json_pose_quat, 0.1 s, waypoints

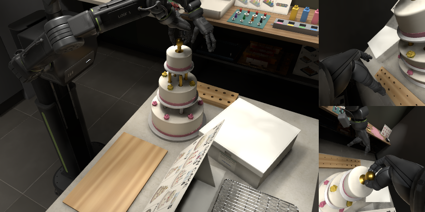R 563 95 1303, 0 0 -100, 64 77 0, 22, tips 13 23 104, 20 57 105, 5 57 104, -9 35 47, -18 35 43. L 589 267 1209, 0 0 -100, -96 28 0, 81, tips 12 11 103, 20 -89 104, 6 -90 105, -8 -34 56, -18 -33 50. Base. Camera 949 -733 1811, -37 64 -67, 88 48 -2
{"right": {"position": [0.563, 0.095, 1.303], "rotation": [0.001, 0.339, 0.941, 0.000], "gripper": 0.022, "thumb": [0.013, 0.023, 0.104], "index": [0.020, 0.057, 0.105], "middle": [0.005, 0.057, 0.104], "ring": [-0.009, 0.035, 0.047], "little": [-0.018, 0.035, 0.043]}, "left": {"position": [0.589, 0.267, 1.209], "rotation": [0.001, 0.602, -0.798, 0.000], "gripper": 0.081, "thumb": [0.012, 0.011, 0.103], "index": [0.020, -0.089, 0.104], "middle": [0.006, -0.090, 0.105], "ring": [-0.008, -0.034, 0.056], "little": [-0.018, -0.033, 0.050]}, "base": [0.000, 0.000, 0.000]}

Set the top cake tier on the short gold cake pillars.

{"right": {"position": [0.562, 0.093, 1.303], "gripper": 0.008, "thumb": [0.015, 0.038, 0.100], "index": [0.019, 0.050, 0.103], "middle": [0.005, 0.051, 0.103], "little": [-0.018, 0.034, 0.043]}, "left": {"position": [0.589, 0.268, 1.209], "rotation": [-0.003, 0.605, -0.796, 0.000], "thumb": [0.013, 0.011, 0.103], "middle": [0.005, -0.089, 0.105], "ring": [-0.008, -0.034, 0.055], "little": [-0.018, -0.033, 0.049]}}
